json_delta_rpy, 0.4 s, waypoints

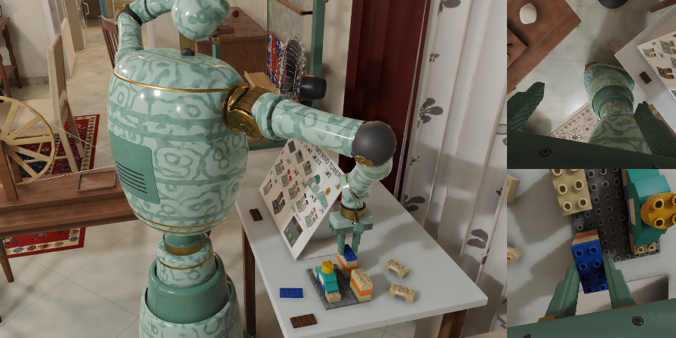R 241 -444 82, -1 0 -100, -82 57 1, 31. L 351 224 485, 1 2 -100, 1 -100 -2, 110. Base. Camera -724 -940 932, 66 58 -49, 65 -76 -1

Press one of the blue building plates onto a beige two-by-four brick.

{"right": {"position": {"x": 0.7, "y": 0.6, "z": -11.3}, "grip": 0.00}, "left": {"position": {"x": 0.0, "y": -0.1, "z": 0.0}}, "base": {"forward": 0.1, "left": -0.2, "turn_left": 0.0}}
